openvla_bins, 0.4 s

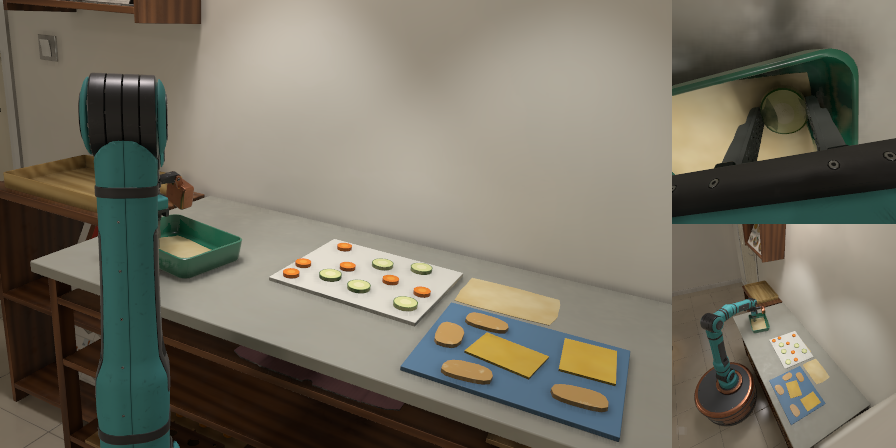R -459 41 1508, -7 94 33, -78 -26 57, 46. Camera 600, 7 -94 -33

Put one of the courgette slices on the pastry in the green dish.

128 130 129 127 128 128 134
